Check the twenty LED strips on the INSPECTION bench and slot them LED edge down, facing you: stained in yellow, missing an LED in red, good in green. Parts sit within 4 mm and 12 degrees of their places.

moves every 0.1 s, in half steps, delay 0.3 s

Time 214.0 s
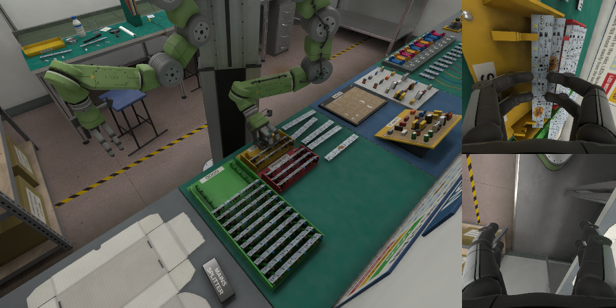C548 R381650401500600500578500438126t518426647i518574647m482574647r482426647e438609447 L533681416547566441542425449018t518518630i518484630m482484630r482517630e578623466

L499502503t500498499i500501500m500501500r500498500
Lt500501500i500501500m500501500r500499500
Li500499500m500499500r500501500
L498500504t500502500i500498500m500498500r500502500
L494492509t500502500i500496500m500496500r500502500
L491478512t500503500i500496500m500496500r500503500
L490454511
L490436499502500503500t500501500i500497500m500497500
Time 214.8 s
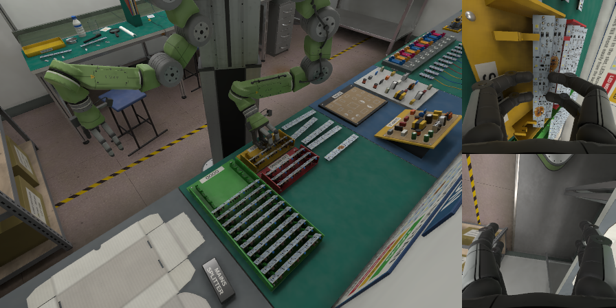C548 R381650401500600500578500438126t518426647i518574647m482574647r482426647e438609447 L533681417547566441542425449021t518520631i518483630m482483630r482519631e578623466

L490444461511500507500
L495464419519500512500
L504482392521500515500
L517492389522502517500
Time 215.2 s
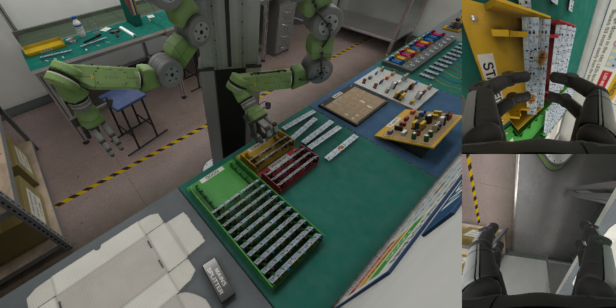C548 R381650401500600500578500438126t518426647i518574647m482574647r482426647e438609447 L531671417545568442543427447027t518522630i518480630m482479630r482521631e578622465

L540496396523504519500
L562496406521504520500
L583496426520502518500
L600498448520502518500
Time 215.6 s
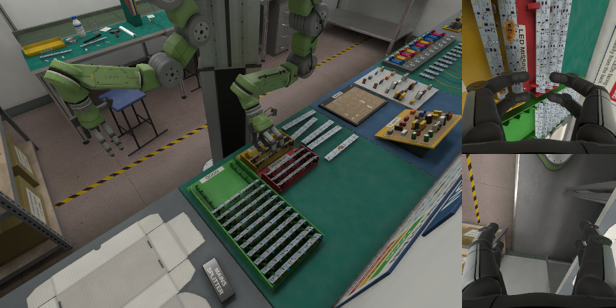C548 R381650401500600500578500438126t518426647i518574647m482574647r482426647e438609447 L532668397537581455550442436028t518522630i518479630m482478630r482522631e566625477

L612498472519502516500
L614498491518502515500
L613500513517502513500
L610500526516502511500
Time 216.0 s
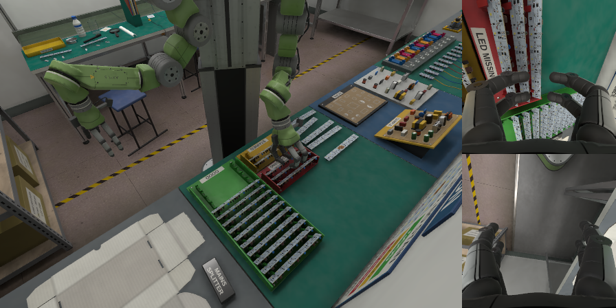C548 R381650401500600500578500438126t518426647i518574647m482574647r482426647e438609447 L549668383525592469555460427028t518522630i518479630m482478630r482522631e551626477

L607500540513500511500
L602500552513500511500
L596500565515500509500
L590500571515502509500
